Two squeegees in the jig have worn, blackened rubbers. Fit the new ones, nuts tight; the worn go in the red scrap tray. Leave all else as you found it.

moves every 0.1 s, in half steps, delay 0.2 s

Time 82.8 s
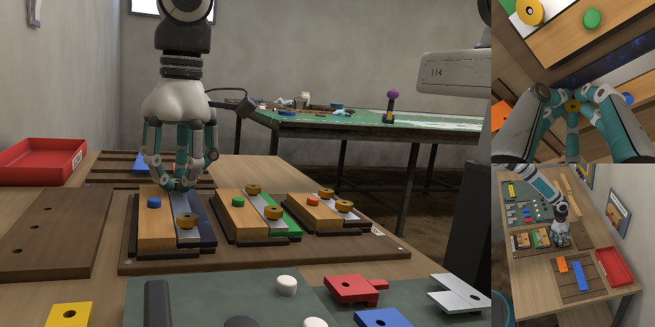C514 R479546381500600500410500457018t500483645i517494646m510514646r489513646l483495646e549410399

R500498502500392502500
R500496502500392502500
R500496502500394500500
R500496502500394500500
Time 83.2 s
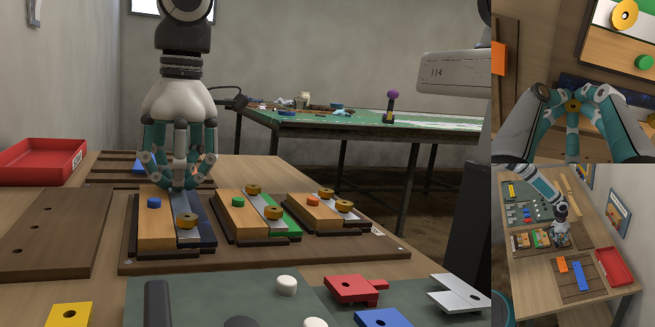C514 R479546381500600500477500403018t500483645i517494646m510514646r489513646l484495646e549410399

R502498501500394500500
R502496501500392500500
R500496502500392500500
R500496502498394500500
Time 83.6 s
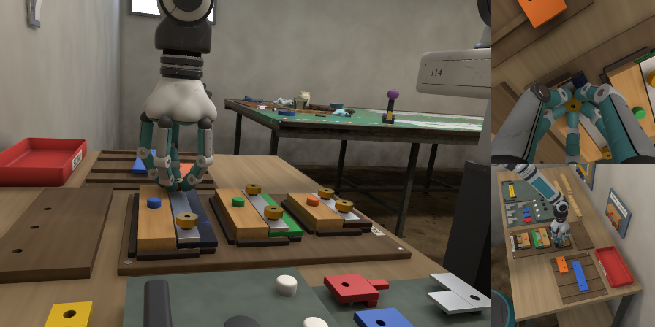C514 R479546381500600500545500411018t500483645i517494646m510514646r489514646l484495646e549410399

R502498501498394500500
R502498501500394500500
R502498501500424500500t500511494m491486491r512489491l516505491
R502496501500468500500
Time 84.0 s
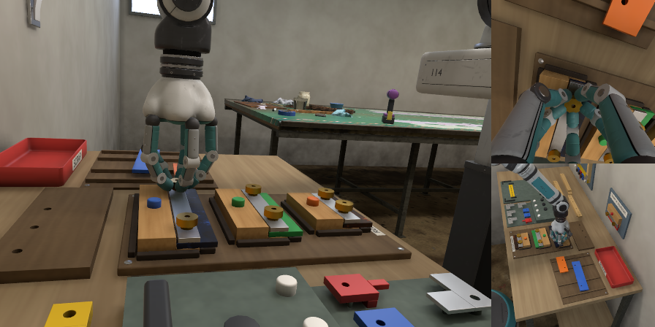C514 R479546381500600500598500479018t500483645i517494646m510514646r489514646l484495646e549410399

hold
hold
hold
hold
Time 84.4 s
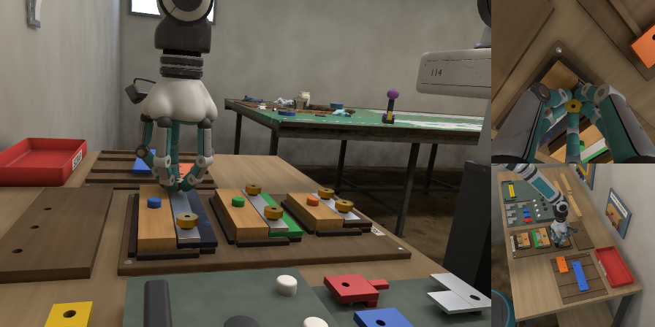C514 R480546381500600500600500503018t500483645i517494646m510514646r490514646l484495646e549410399

hold
R503494503
Ri484507490m490486490l516503491
hold
R501496504
hold
Rt500508496i488504494m493490494r509492494l512503494
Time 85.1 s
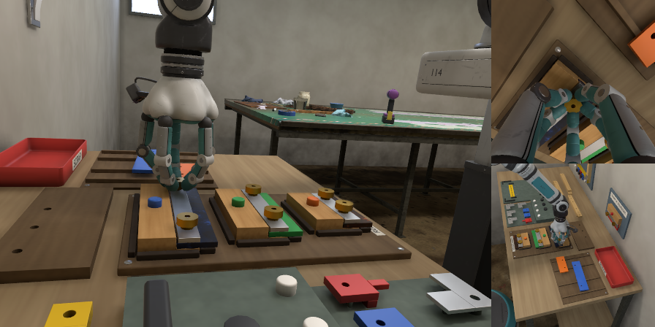C514 R480546381500600500600500503018t500483645i517495646m510514646r490514646l484495646e549410399

Rt500502499i496501498m498497498r503497498l504501498
Rt500499500i501500500m500501500r500501500l499500500
R502498501500502500500
R502498501500512500500t500499500m500500499r500501500
R500496502500550500500i500500499m500500499r500500499l499500499
R500496502498588500500t500497499i503499499m502502499r498502499l497499499
R502498501500604500500t500494500i507498500m504506500r496505500l493497500
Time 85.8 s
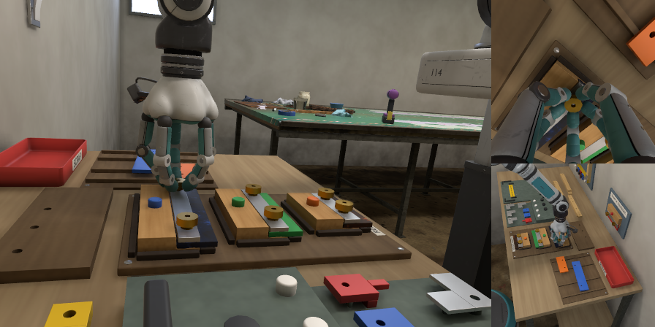C514 R480546382500600500600500499022t500481646i519494647m511515646r489516646l482495646e549410399

R502498501500606500500t500494500m504507500
R500498502500606500500t500495501m503505501r497504501
R501498504500606500500m501502501
R502498501500606500500
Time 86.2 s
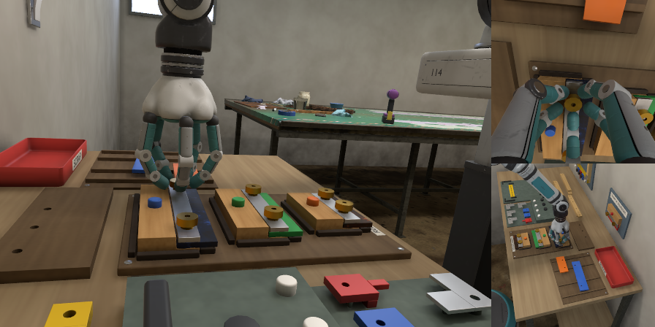C514 R480545381500600500575500434033t500476646i524492646m515520646r486519646l476493646e549410399

R502498501500608500500
R502498501500608500500
R500498502500606500500
R500498502500606500500
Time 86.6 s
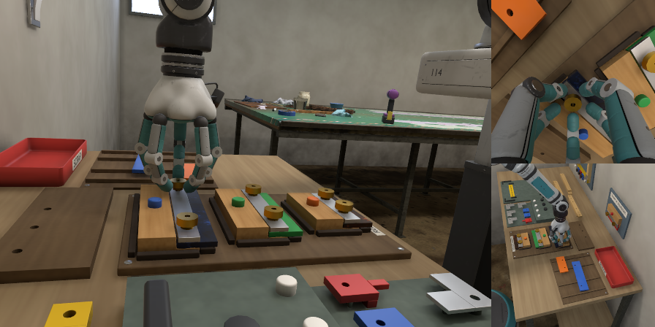C514 R480545381500600500495500400037t500474646i526492647m516522647r485521646l474492646e549410399

R500498502500606500500
R502498501500606500500
R502498501500608500500
R502498501500608500500
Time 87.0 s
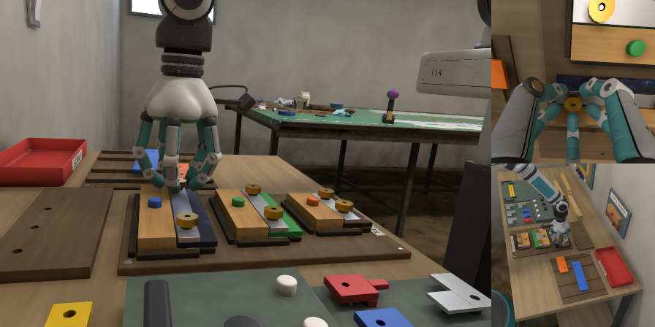C514 R480545381500600500425500433037t500474646i526492647m516522647r485521646l474492646e549410399

R500498502498606500500
R501498504498606500500
R503498503500606500500
R502498501500606500500
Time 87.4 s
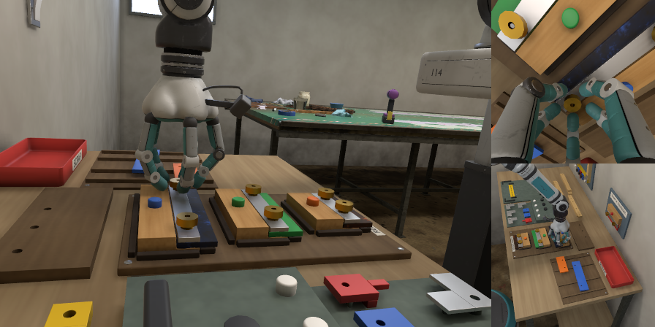C514 R480545381500600500400500497037t500474646i526492647m516522647r485521646l474492646e549410399

R500498502500608500500
R500498502500608500500t500501500i498500500m498498500r501499500l502500500
R502498501500606500500t500505500i495501500m496495500r503496500l505501500
R502498501500598500500t500508500i491503500m495493500r505493500l508502500
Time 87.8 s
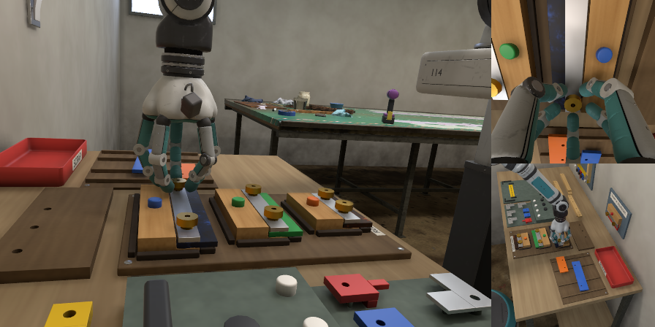C514 R480545382500600500436500577037t500474646i526492647m516522647r485521646l474492646e549410399

R502498501500562500500t500509500m497495500l509503500
Rt500504500m496495500l505502500
Rt500502500m498498499r501499499
R501498504498490500500t500503498i494502497m496494497r504494497l505502497
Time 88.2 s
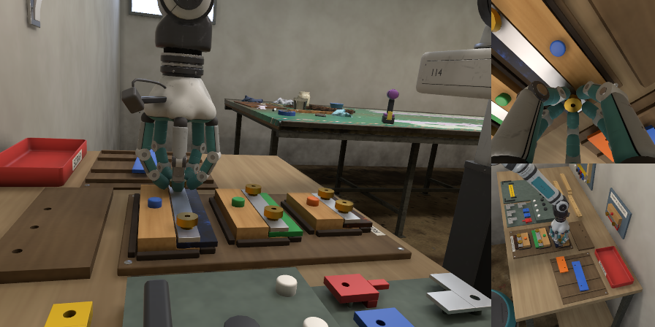C514 R480545381500600500487500599023t500482647i518494647m512516647r488516647l482494647e549410399

R501498504498454500500t500508495i488504493m493490493r507489493l511503493
R500498502500414500500i487504493m493490493r508489493l512504493
R500498502500396502500t500509495i488504493m493490493r508489493
R502496501500394502500t500510495i486505492m492488492r510488492l513505492
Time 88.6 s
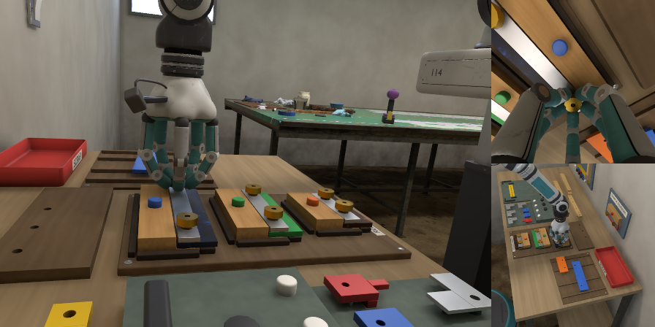C514 R480546382500600500465501594020t500482646i517495646m510514646r489515646l483494646e549410399

R502496501500394500500t500511494i484505490m491486491r511486490l515506491
R500496502500392500500
R500498502500392500500
R500496502500394500500
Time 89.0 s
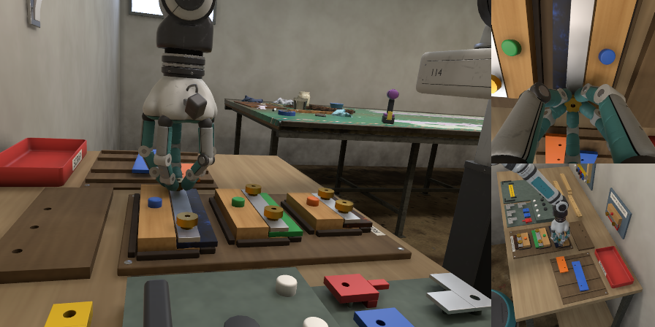C514 R480545381500600500413500549019t500483646i516495646m510514646r489514646l484494646e549410399

R502496501500394500500
R502496501500392500500
R502498501500392500500
R500496502500394500500
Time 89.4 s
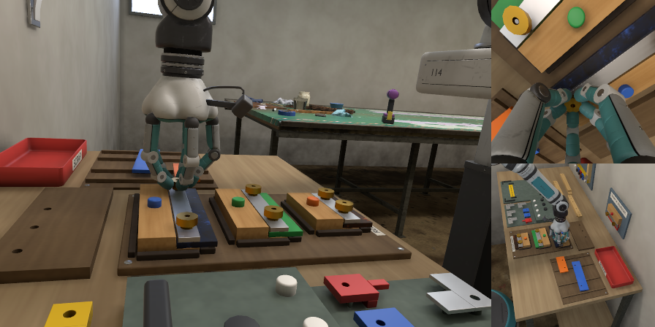C514 R480545381500600500404500472019t500483646i516494646m510514646r489514646l484494646e549410399

R500496502500394500500
R500496502500392500500
R502498501500392500500
R502498501500394500500
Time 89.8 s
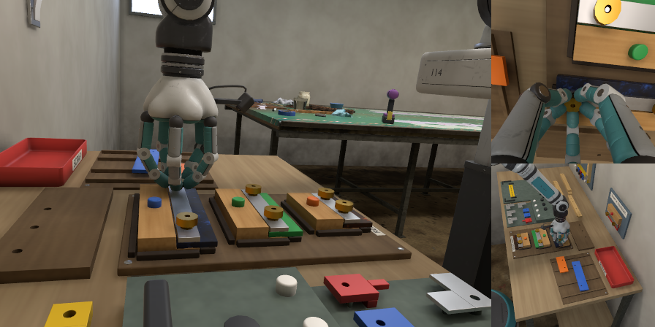C514 R480545381500600500453500412019t500483646i516494646m510514646r489514646l484494646e549410399

R502498501500394500500
R502496501500394500500
R502496501500392500500
R500496502500392500500i485506491m492487491l515505491
